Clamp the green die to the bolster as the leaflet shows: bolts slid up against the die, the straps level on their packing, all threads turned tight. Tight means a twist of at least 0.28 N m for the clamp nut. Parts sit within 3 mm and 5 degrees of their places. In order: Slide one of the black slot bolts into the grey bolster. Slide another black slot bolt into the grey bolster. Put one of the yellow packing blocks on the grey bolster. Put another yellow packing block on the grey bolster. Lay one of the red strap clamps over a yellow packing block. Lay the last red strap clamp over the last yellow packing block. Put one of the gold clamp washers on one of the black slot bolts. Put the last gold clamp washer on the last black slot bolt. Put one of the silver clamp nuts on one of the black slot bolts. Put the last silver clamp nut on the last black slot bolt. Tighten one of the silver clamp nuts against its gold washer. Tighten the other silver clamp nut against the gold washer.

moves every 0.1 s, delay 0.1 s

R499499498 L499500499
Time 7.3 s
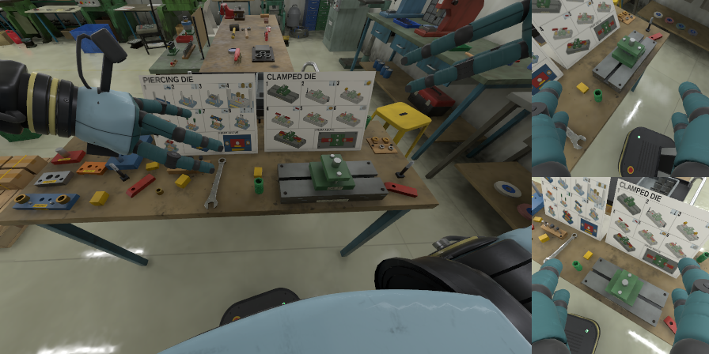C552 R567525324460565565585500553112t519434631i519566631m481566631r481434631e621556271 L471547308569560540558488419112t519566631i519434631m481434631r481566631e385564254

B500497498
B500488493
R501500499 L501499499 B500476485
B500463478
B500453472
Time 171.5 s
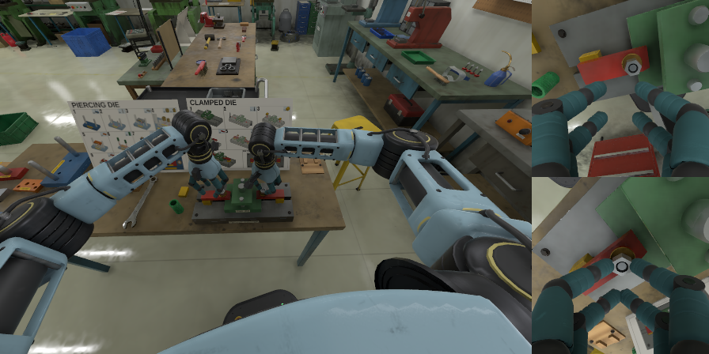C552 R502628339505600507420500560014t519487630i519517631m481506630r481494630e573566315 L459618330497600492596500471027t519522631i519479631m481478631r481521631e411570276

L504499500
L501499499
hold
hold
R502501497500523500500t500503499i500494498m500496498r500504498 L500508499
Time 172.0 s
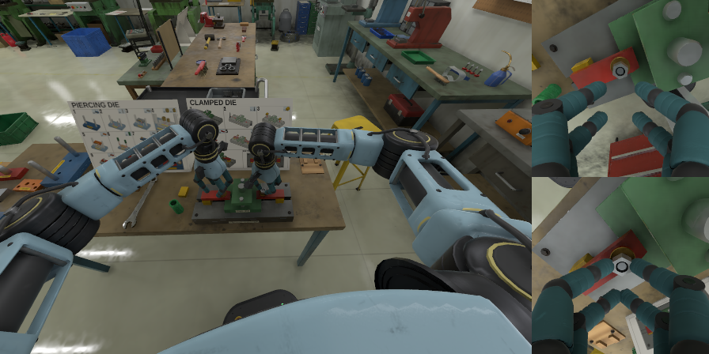C552 R502628339505600507420500560014t519487630i519517631m481506630r481494630e573566315 L461617331496600492592500461027t519522631i519479631m481478631r481521631e413570277

R504501495499546500500t500499500i500499500m500501500r500501500 L500516499
R504501492499564500500t500498500i500502500m500502500r500498500 L500523499
R504501491500569499500 L500523499
R502500489500570499500 L500521499
R500500488500570499500 L500518498t500496500i500504500m500505500r500495500e503511497
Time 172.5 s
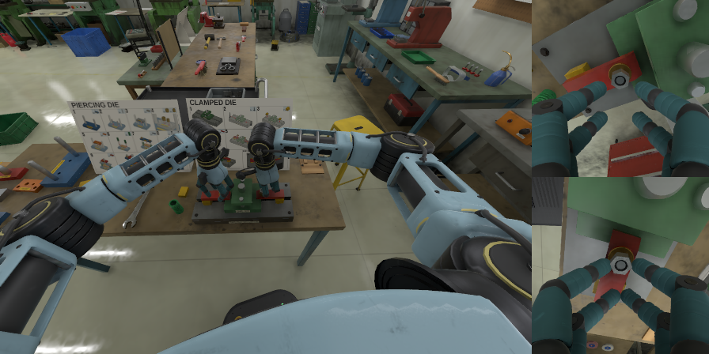C552 R504629337508600502479500598019t519484631i519519631m481508630r481492630e573568315 L461625330496600492592500461027t519522631i519479631m481478631r481521631e413572276

R498500488500570500500 L499511499
R496500489500570500500t500495500i500505500m500508500r500491500 L500506499500501499500t500496500i500504500m500505500r500495500
R494500491500570500500t500494500i500503500m500512500r500488500 Lt500500501i500501500m500502499r500499499
R493500492500567500500t500494500i500501500m500512501r500489501 Lt500496499i500506498m500507498r500493498
R495499495500547500500t500499500r500493501 L500499498t500491497i500513496m500514495r500487495
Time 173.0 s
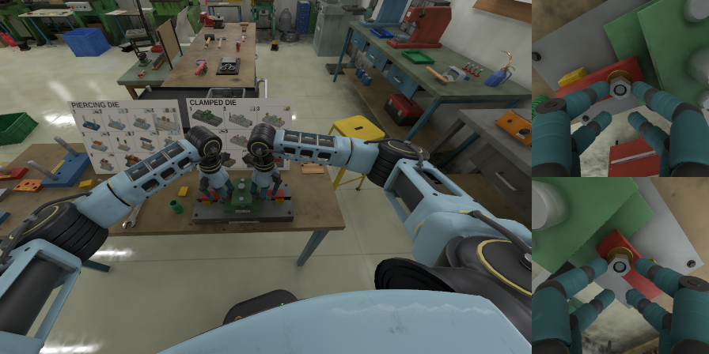C552 R502629332505600494573500569026t519479631i519522631m481516630r481484630e573573314 L461629331497600492592500460020t519518631i519482631m481483631r481516631e414575276

R498499497500520500500 Lt500487495i500519492m500519492r500481492
R502499500500483500500t500501500 Lr500486494
R506500503500454500500 Li500516494m500508497r500492497
R507500506501435500500m500501500r500499500 Lt500491497i500514495m500506498r500494498
R507499508501428500500i500501500 L499499499500503500500t500493498i500512496m500504499r500496499
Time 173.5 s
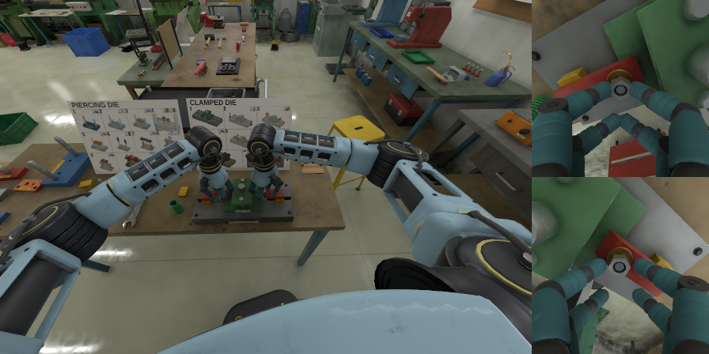C552 R502629332505600494572500570026t519479631i519521631m481521631r481479631e573573313 L461629330497600492592500460014t519515630i519485630m481494627r481506627e414575276

R505499509500426500500 L497499501501522500500t500494498i500511496m500503499r500497499
R503499510500426500500 L494499503501544500500t500495499i500509497m500501500r500499500
R500499510500425500500 L493499506501562500500t500496499i500507498m500499500r500501500
R497499510501425500500t500504500i500496500m500495500r500505500 L493499508500569500500t500497500i500505499m500498501r500502501
R494499510501425500500 L495499509500571500500t500498499i500504499m500497501r500503501
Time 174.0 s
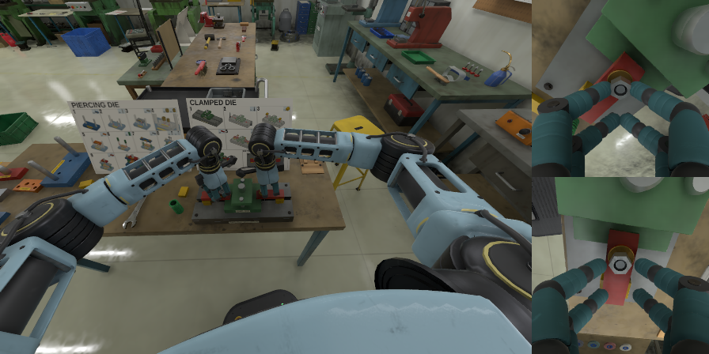C552 R504629337508600502472500596026t519479631i519522631m481521631r481479631e573569315 L459629332494600495561500421015t519516631i519484631m481492628r481507628e413573276

R493500508500429500500t500504500i500496500m500495500r500505500 L497499510500571500500t500499500i500503499
R494499505500450500500t500503500i500496500 L499499510500571500500i500501500m500500499r500501500
R497499502500473500500i500495499m500495499r500505499 L501500509500568500500t500501500i500499500
R499499500t500507498i500489497m500488496r500512496 L502500506500548500500t500503500i500497500m500498500r500502500
Rt500510496i500485494m500485494r500515494 L501500502500521500500t500505500i500495500m500495501r500504500
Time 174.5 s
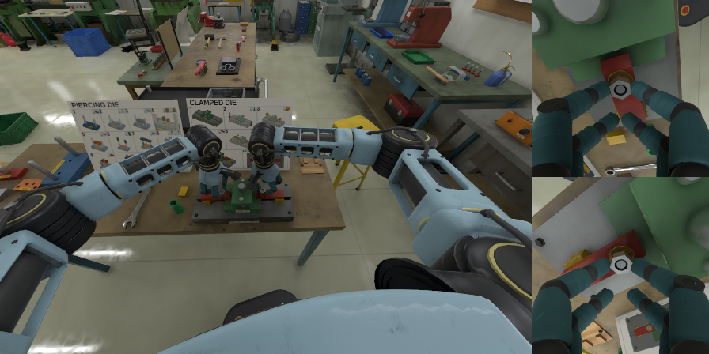C552 R502629340504600507413500549017t519483631i519517631m481514631r481486631e573566315 L458629337492600503464500407018t519517631i519483631m481491628r481509629e412568277

R500499499500501500500t500509496i500487495m500489495r500511495 L499499496500485500500t500505500i500494500m500491502r500509501e501504499
R500499498500505500500t500508497m500495498r500505498 L498499492500456500500t500502500i500497500m500491502r500509502e502507499
R503499496500525500500t500506499i500490497m500498500r500502500 L499499489500438500500m500492502r500508502e502511497
R506499493500548500500i500491497m500499500r500501500 L500500487500431500500
R507499490500565500500t500505498i500492497 L503499487500429500500
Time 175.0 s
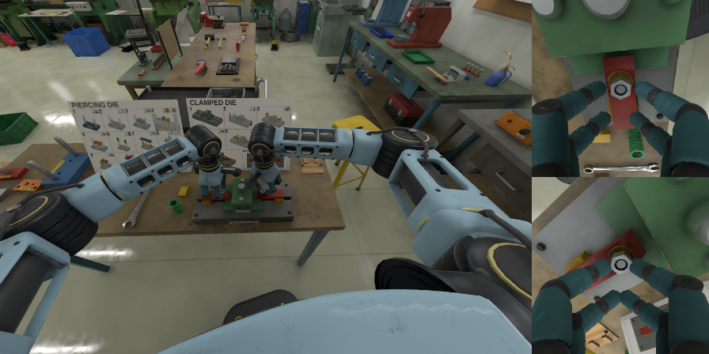C552 R502629340505600506420500561015t519485631i519516631m481507628r481493628e573566315 L458629335492600500501500400028t519522631i519478631m481481631r481519631e413569277

R506500488500572500500t500504498i500494498m500501500r500499500e499513497 L505500488500429501500t500495500i500505500m500504500r500496500
R504500487500574500500t500503499i500495499m500503501r500497501 L507499490500429501500
R501500487500575500500t500502499i500497499m500504501r500496501 L507500491500433500500t500495500i500505500
R498500487500575500500t500502500 L505500494500452500500t500497499i500504499m500504499r500497499
R496500487499575499500t500501500i500498500m500502501r500498501 L503500496500474500500t500494498i500510497m500510497r500491497
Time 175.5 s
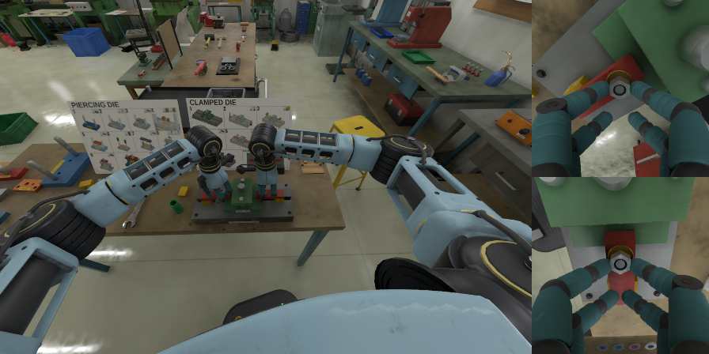C552 R504629335508600499513500599016t518484631i519516631m481510629r481490629e573570314 L461628331496600493586500449018t519516631i519482631m481484631r481516631e413574276

R493500489499575500500t500501500i500499500m500499500r500501500 Lt500492497i500513495m500512495r500488495
R493500490500571500500t500499500i500501500 Lm500510496r500490496
R494500493500550500500t500497500i500503500m500501500r500499500 L500499499i500511496m500505498r500495498
R497499496500522500500t500495500i500505500m500504500r500496500 Lt500495498i500508497m500500501r500500501
R502499501500484500500 Lt500496499i500507498m500499501r500501501
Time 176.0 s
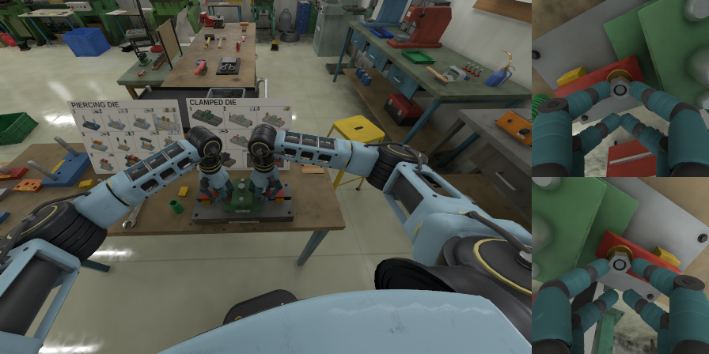C552 R501629331503600493589500546020t518482631i519519631m481510629r481490629e573575313 L461629330497600492592500461015t519515630i519484631m481494627r481507627e414575276

R506499504500454500500t500498500i500502500m500506500r500494500 Li500506498m500498501r500502501
R508500507500435500500m500507501r500493501 L500499499500501500500t500497500i500505499m500497501r500502501
R507499509501428500500m500506501r500494501 L499499499500505500500t500498499i500504499m500496501r500503501
R505499511501426500500m500505501r500495501 L496499501500524500500t500498499i500503499m500496501r500504501
R502499511501425500500 L494500503500545500500t500499499i500503499m500497501r500504501
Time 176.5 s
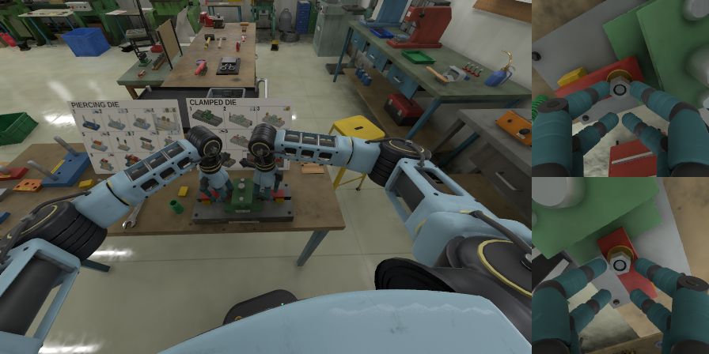C552 R504629334507600497536500593026t518479631i519521631m481519630r481481630e573572314 L461629330496600492591500458016t519515631i519483631m481490629r481510629e414574276

R499499511500425500500m500502501r500498501 L492500506500562500500t500499500
R496499511500425500500t500505500i500494500m500497501r500503501 L493500507500569500500t500496499i500506498m500502500r500498500
R494499510500425500500 L495499509500571500500t500494498i500509497m500505498r500494498
R492499508501429500500m500495500r500505500 L497499510500571500500t500495499i500507498m500504499r500495499
R494500504501450500500t500503499i500494498m500494498r500506498 L500499510500571500500t500499500i500502500m500499500r500501500e500494501
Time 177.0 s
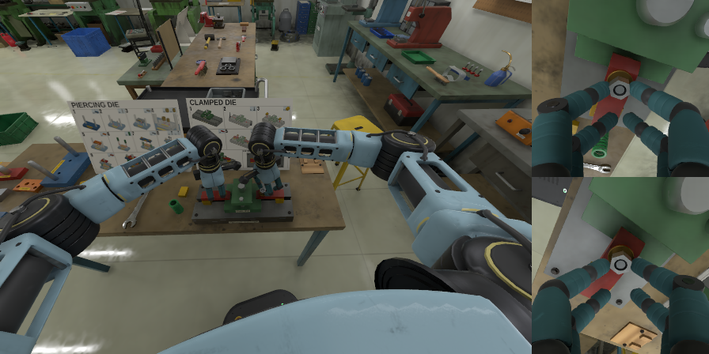C552 R503629339506600505433500575018t518483631i519517631m481518631r481482631e573568315 L458629334492600498523500403015t519515631i519484631m481491629r481509629e413570277

R496499501500473500500t500507497i500488495m500488495r500512495 L501499510500567500500t500502500i500498500m500495501r500505501
Rt500511496i500484493m500485494r500515494 L502500506500547500500t500504500i500496500m500493501r500508501
R500499499500498500500t500507498i500489496m500492497r500508497 L501500502500521500500t500505500i500495500m500493501r500508501
R500499499500501500500t500507498m500496499r500504499 L499499496500485499500
R501499498500506500500t500505498i500492497m500500501r500500501 L498499492501457499500i500498500m500495501
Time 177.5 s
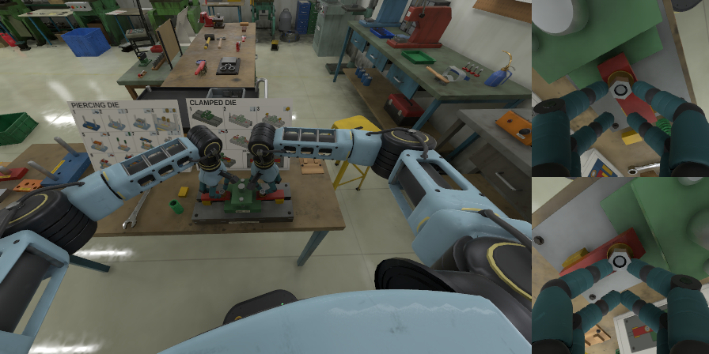C553 R502629340504600507412500548011t518486630i519513630m481507627r481493627e573566315 L459629337492600503455499411024t519520631i519480631m481485630r481516630e413568277

R503499495500525500500t500503499i500495498m500502501r500498501 L498499488501438500500m500496501r500503501
R505499492500548500500t500502499i500497499m500503501r500497501 L500500487500431500500m500496501r500503501
R506500489500565500500t500501500i500498500m500504501r500496501 L502499487500429500500r500503501
R505500488500572500500t501501500i500499500m500504501r500496501 L505499488500429500500t500495500i500505500m500504500r500496500
R503499487500575500500t501501500m500504501r500496501 L506499489500429500500e505513498
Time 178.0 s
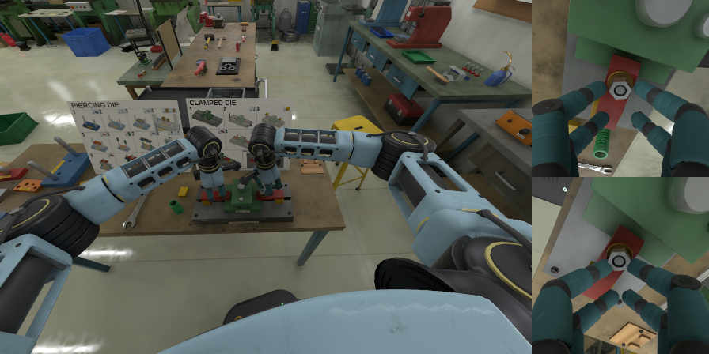C553 R504629338507600504450500586012t518485630i519514630m481510629r481490629e573568315 L459629333493600497542500409026t519521631i519479631m481480631r481520631e412571276

R500500486500575500500r500498501 L507500491500433500500i500505500m500504500r500496500e506514498
R497500487500576499500m500501501 L505501494500452500500t499497499i500506498m500505499r500495499
R494500487500575499500t500502499m500499500r500501500 L502500497500474500500t499494497i500512495m500510496r500490496
R492499489500576500500t500501500i500499500m500499500r500501500 Li500511496
R491499491500572500500t500499500i500501500m500501500r500499500
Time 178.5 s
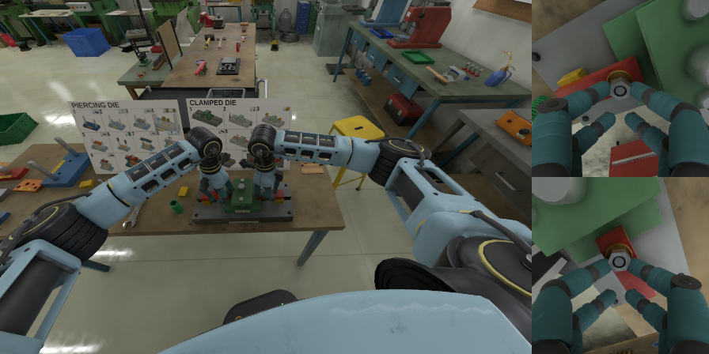C552 R503629333507600496554500584013t518485631i519514630m481512630r481488630e573572314 L461629330497600493592500461015t518515630i519484630m481489629r481511629e414575276

R493500495500551500500t500497500i500503500m500503500r500496500 Lt500493498i500512496m500505498r500495498
R497500498500523500500t500495500i500505500m500505500r500494500 Lt500492497i500513495m500505498r500495498
R502500501500484500500 Lt500490497i500514495m500506498r500494498
R506499503500455500500m500503500
R508499506500435500500i500502500m500503501r500497501 L501499498500501500500t500492497i500513495m500504498r500496498
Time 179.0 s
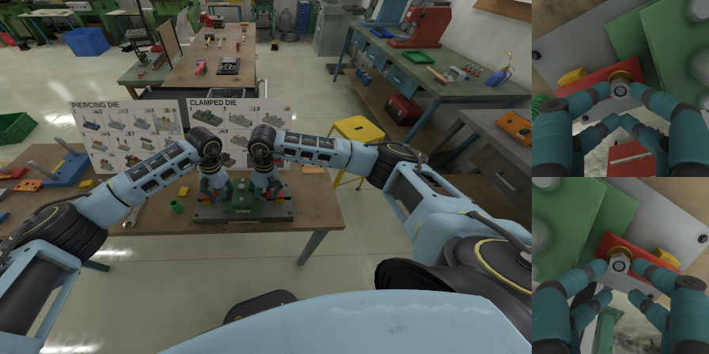C553 R502629331505600493583500555023t518479631i519519631m481516630r481483630e573574313 L461629330497600492592500461014t518515630i519484631m481494627r481506627e414575275

R507499508500432500500i500502500m500504501r500497501 Lt500494498i500512495m500503499r500498499
R504499506500450500500r500497501 L500499499500501500500t500495498i499510496m500501500r500499500
R502499503500473500500 Lt500496499i499509497m500499501r500501501
Li499507498m500499501r500501501
Rm500501500r500499500 Lt501496499i499507498m500499501r500501501
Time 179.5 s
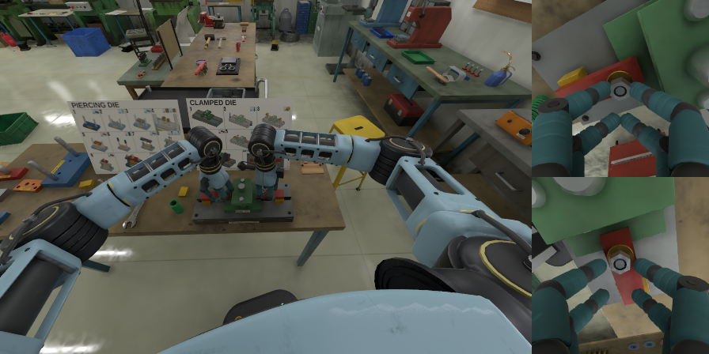C552 R504629334508600498526500597026t518479631i519521631m481520631r481480631e573571314 L461629330497600492592500460015t518515630i519484631m481493628r481508628e414575276

Lt501497499i499506498m500498500r500502500
Li499505499m500497501r500503501
Lt500498500i499504499m500496501r500503501
R499500501500487500500 L498499500500513500500i499504499
R499500505501464500500 L495500501500535500500i499505498m500499500
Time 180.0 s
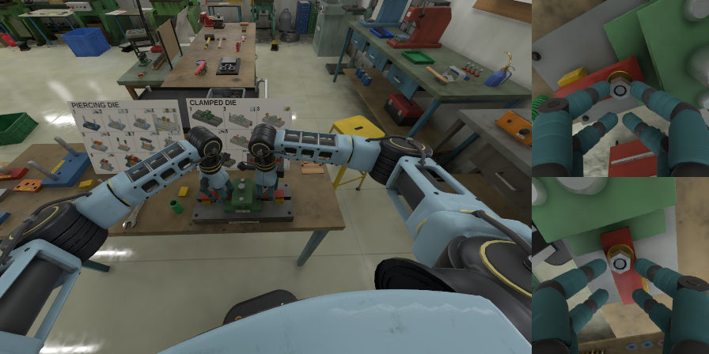C552 R504629334508600498525500597026t518479631i519521631m481521631r481479631e573571314 L461629330497600492592500460016t519516631i519484631m481489629r481510629e414575276

R498500509501442500500 L493500504500555500500i499504498
R497499511501430500500 L492500506500566500500t500498499i499503499m500499500r500502500
R495499510500426500500t500505500i500496500m500496500r500504500 L494499508500570500500i499502500m500498501r500502501
R493499509500425500500 L496499510500571500500t500499500i499502500r500502501
R493499506500438500500t500505500i500496500r500504500 L499499510500571500500i500501499m500499500r500501500
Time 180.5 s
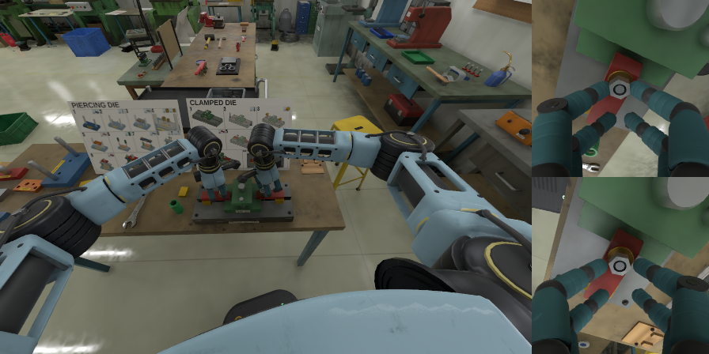C552 R503629339507600505442500581022t518481631i519520631m481519631r481480631e573568315 L458629333492600497533500405016t519516631i519483631m481488630r481512630e413571277

R495499503500462500500t500501500i500498500m500499500r500501500 L501499510500570500500t500500501i500501499m500501499r500499499
R498499500500484500500t500505498i500492498m500492498r500508498 L502499508500558500500t500502500i500498500m500499500r500501500
Rt500510496i500485494m500486495r500514495 L501500505500535500500t500504500i500496500m500496500r500503500
Rt500513495i500482492m500482493r500518493 L500500500500503500500t500504499i500496500r500505500e502504500
R500499499500501500500t500511496i500484493m500489495r500511495 L498499494500469500500
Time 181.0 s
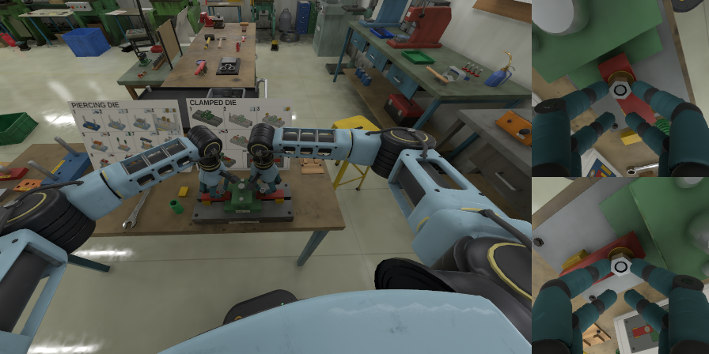C552 R501629340504600507412500548015t518485630i519516630m481509628r481491628e572566316 L459629337492600504454500411023t519519631i519480631m481486630r481514630e413567278

R501499498500514500500i500485494m500495498r500505498 L498499490500446500500i500499500m500496501r500504501
R504499495500537500500t500508498i500488496m500498500r500502500 L499499487501433500500m500496501r500504501
R506499492500558500500t500506498i500490497m500501500r500499500 L501500487501430500500m500496501r500504501
R507499489500569500500t500505499i500492498m500502501r500498501 L504500488500429500500m500497501
R505500488500573500500t501504499i500494498m500504501r500496501 L506500489500429500500t499496500i500505500m500503500r500496500
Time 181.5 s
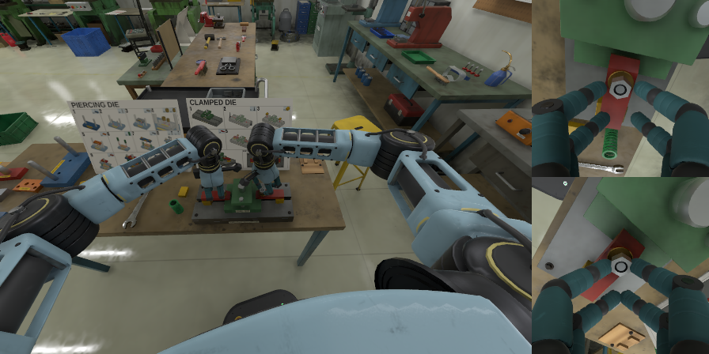C552 R503629339507600505441500581014t518485631i519516631m481507628r481493628e572567315 L459629333492600498532500405026t519521631i519479631m481481631r481520631e413570277

R503500487500574500500t501503500i500495499m500505502r500495502 L508499490500429500500m500504500r500496500
R500500487500575500500t500502499i500496499m500505502r500495502e498514496 L507499492500442500500t500496500i500505500m500504500e504512497
R497499487500575500500i500497499 L504500495500464500500i500503499m500503499r500498499
R495500488500575499500t500501499i500498499m500501500r500499500 L500500499500497500500t500494498i500510497m500509497r500491497
R493500490500575499500t501500500i500499500m500498499r500502499 L495500502500530500500t500490496i500516493m500515494r500485494
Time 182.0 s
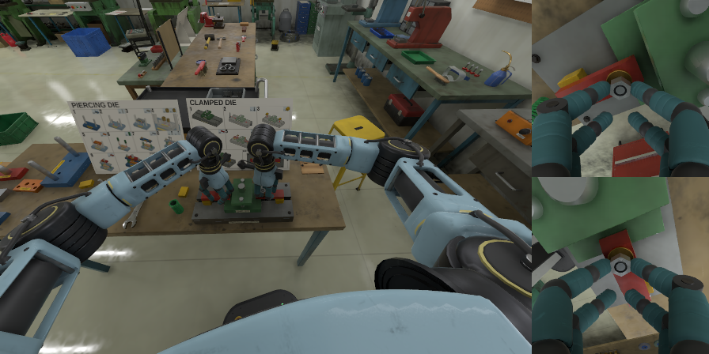C552 R503629333507600497545500589016t518485631i519517631m481513630r481487630e573572314 L461629330497600492591500459017t519517631i519483631m481485630r481516630e414575276

R493500492500562500500t500498500i500502500m500500499r500500499 L493499505500555500500t500488495i500519492m500517493r500483493
R495499495500539500500t500496500i500504500m500502499r500498499 L492499507500567500500t500490496i500517493m500511495r500489495
Rt500494500i500506500m500506501r500494501 L494499508500570500500t500490497i500516494m500506498r500494498
Rm500507502r500493502 L496499509500571500500t500492498i500514495m500505499r500495499
Rt500498500i500501500m500507502r500493502 L499499510500571500500t500496499i500507498m500502499r500498499
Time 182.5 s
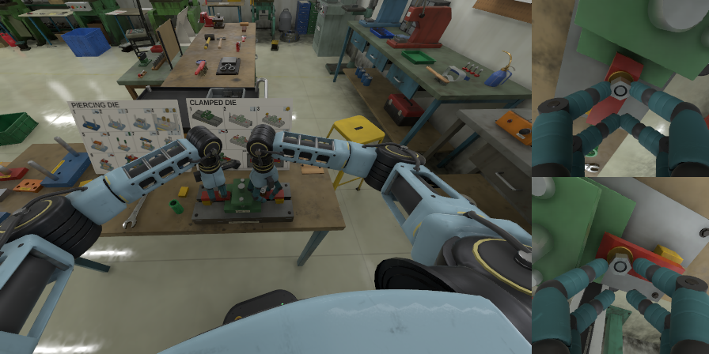C552 R501629331504600493591500542026t519479631i519521631m481515629r481485629e572575313 L458629333492600497533500406014t519515630i519485630m481494627r481506627e413571277

L501499510500571500500t500500499i500500499m500500499r500500499
L502499508500559500500t500502499i500498499m500498499r500502499
R500500499r500498500 L501499504500536500500t500504500i500496500m500496500r500504500
Rm500501500 L500499499500503500500i500497500
L498499494500469500500e501507498
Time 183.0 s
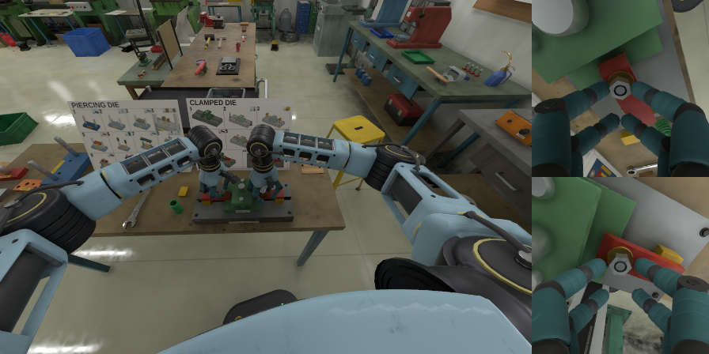C552 R501629331504600493591500542027t519478631i519522631m481520631r481479631e572575313 L459629337492600504453500412021t519518630i519482630m481491627r481509627e413568278

L498500490500446500500i500498500m500493502r500507502
L499500488501433500500t500501501m500491503r500508503
L501500488501430500500t500502501m500491503r500508503
R500499499500499500500 L504499488500429500500i500499501m500494502r500506502
R502499500500486500500 L506500489500429500500t500495500i500504500m500502501r500499501
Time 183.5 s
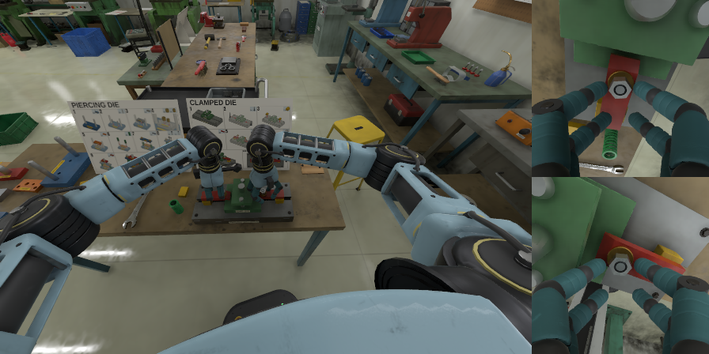C552 R501629331504600493591500542027t519478631i519522631m481521631r481479631e572575313 L458629333492600498532500405025t519521631i519479631m481482630r481518630e413571277

R505499503500463500500 L508499490500429500500r500497501
R507500505500442500500 L507500492500442500500i500505500
R507500508500431500500 L504499495500464500500t500497499i500505499m500505499r500495499
R505499509500427500500 L500500499500497500500t500494497i500511496m500510496r500490496e502504499
R503499510500426500500 L496500502500530500500t500493497i500512496m500511496r500490496
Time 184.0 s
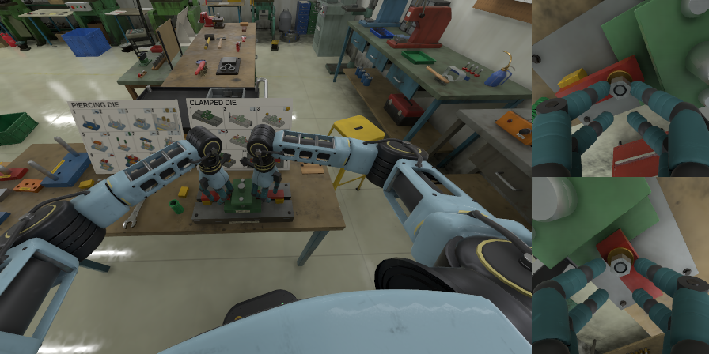C552 R503629333507600496546500589027t518478631i519522631m481521631r481479631e572573314 L461629330497600492591500459017t519516631i519483631m481486631r481514631e413574276

R501499511500425500500 L493500505500554500500i500511497m500507497
R498499511500425501500 L492499507500567500500i500510497m500503499r500497499
R496499510500425500500t500505500i500495500m500496500r500504500 L494499508500571500500t500495499i500509497m500501500r500499500
R493499509500425500500 L496499509500571500500i500508497m500500501r500500501
R493499506501439500500t500505500i500495500m500496500r500504500 L498499510500571500500t500497499i500504499m500499500r500499500
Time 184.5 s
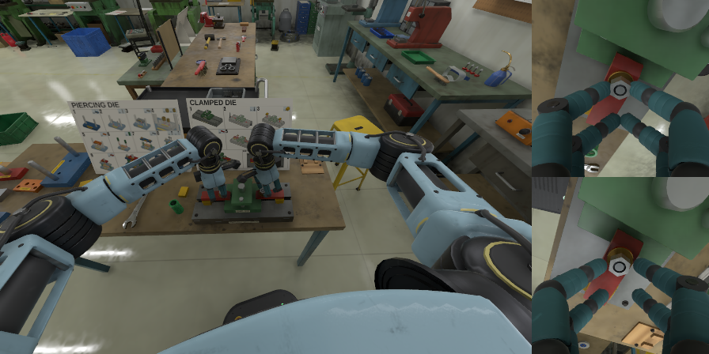C552 R503629339507600505442500581023t518481631i519520631m481520631r481480631e572568315 L459629333492600497533500406015t519515630i519484631m481493628r481508628e413571277

R495499503500462500500t500501500i500498500m500499500r500501500 L500499510500571500500t500500499i500501500m500500499r500500499
Rt500505498i500491497m500493498r500507498 L502499508500559500500t500502500i500498500m500498500r500502500
Rt500509496i500484494m500486495r500514495 L502500504500536500500t500504500i500496500m500496500r500505500
Rt500510496i500484493m500486494r500514494 L500500499500503500500t500504500i500496500m500496500
Rt500507497i500488495m500494497r500506497 L498499494501469500500e501506499
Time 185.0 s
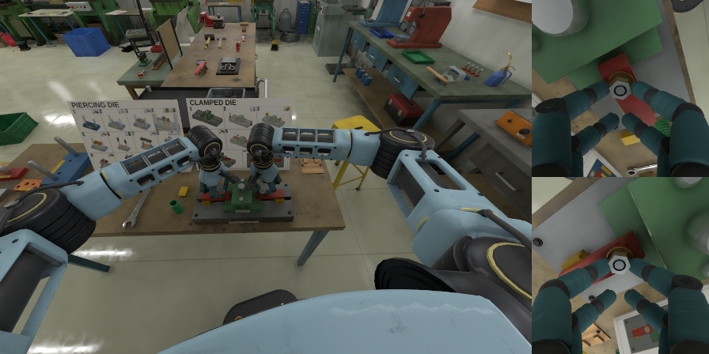C552 R501629340504600507412500548015t518484630i519515631m481509628r481490628e572567315 L459629337492600503453499412021t519518630i519481631m481490628r481510628e413568278

R502499497500514501500t500508498m500498500r500502500 L498499490501445500500m500494501r500506501e501510497
R505499494500537500500t500504499i500494498m500503502r500497502 L499499488501433500500m500492502r500507502
R506499491500558500500m500503502r500497502 L501500487500430500500t500501501m500492503r500507502
R506499489500570500500t500504499i500493498m500502501r500498501 L503499488500429500500m500494502r500505502
R503499487500574500500 L505500489500429500500t499496500i500505500m500502501r500498501
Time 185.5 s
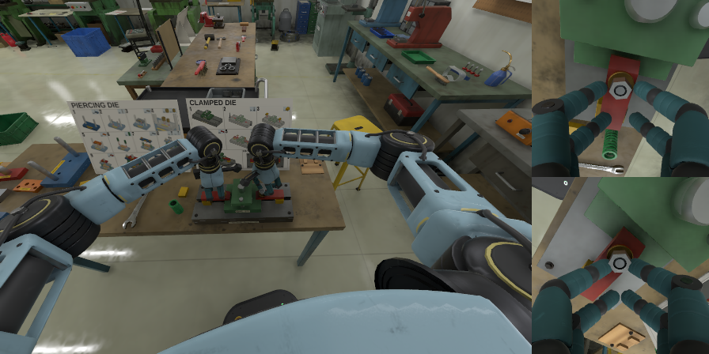C553 R503629339507600505441500581014t518485630i519515630m481509628r481491628e572568315 L458629333492600497532500405026t519521631i519479631m481482630r481518630e412571277

R501500487500575500500m500499500r500501500 L507499490500429500500
R498499487500575499500 L507500492500441500500t500499500i500501500m500501500r500499500
R495500487500575499500 L504500495500464500500t500496499i500506498m500505498r500494498
R493499488500575500500t500503499i500497499m500501500r500499500 Lt500492497i500513495m500512495r500488495
R491500490500576500500t501500500i500500499m500501500r500499500 L499500498500496500500t500487495i500520491m500518492r500481492
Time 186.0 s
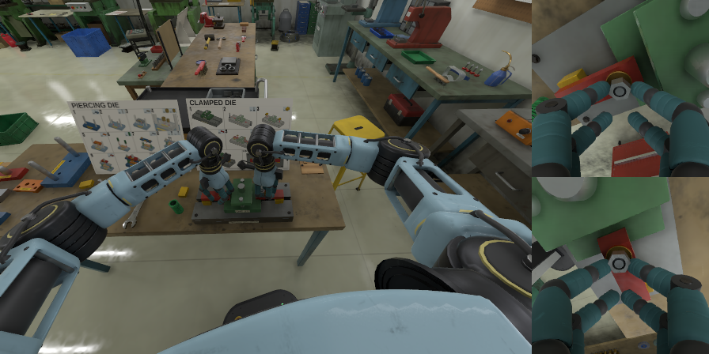C552 R503629334508600496544500590014t518484631i519514630m481508628r481491628e572571314 L461629330496600492591500460018t519517630i519483631m481485630r481515630e413574276

R491499493500562500500t500498500i500502500m500503500r500497500 Lt500491497i500516494m500512496r500488496
R494500496500538500500t500495500i500504500m500505500r500495500 Lt500491497
R499499499500503500500i500504500m500505500r500495500
R504500501500468500500t500497500 L500499499i500514495m500505498r500495498
R507499505500444500500t500499500m500505501r500496501 Lt500492497i500513495m500504498r500497498
